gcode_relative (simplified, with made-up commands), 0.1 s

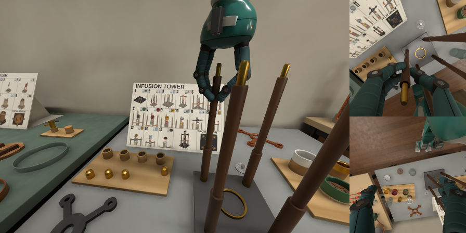R 249 -303 1164, 0 0 -100, 0 100 0, 126, tips 0 -75 146, 12 74 147, -12 74 147. L 457 4 1021, 0 0 -100, -47 -88 0, 2, tips 0 10 144, 12 -12 146, -12 -7 144. Base. Head 15 23. Camera 197 25 1074, 89 24 -39, 27 -96 0

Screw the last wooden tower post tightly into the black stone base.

T2 G91 G1 X-0.3 Y0.7 Z0.0 A0.2 B0.1 C-11.8 S0.0
T2 M100 (index) 0.0 -1.0 0.9
